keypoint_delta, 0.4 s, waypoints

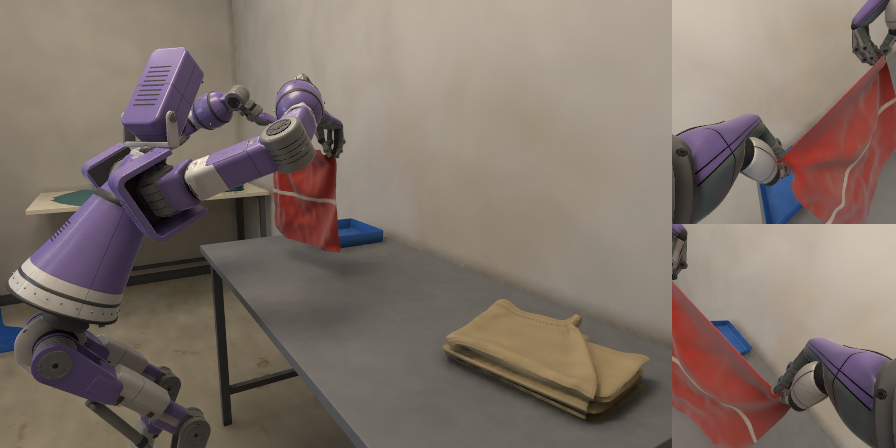R -19 91 1336, 11 99 13, 65 -17 74, 0, tips 9 42 123, 21 46 124, 10 55 127, -12 47 122. L -189 91 1561, 17 98 5, -95 18 -26, 0, tips 11 -46 122, 22 -50 126, 2 -49 127, -12 -47 121. Base. Camera 1273, 0 22 98, 100 1 0

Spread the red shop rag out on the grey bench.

R499500500498500497504499504t512538477i498480488m495484492r500500500 L499500500501500501501500501t509465478i496526486m503514492 B492435457
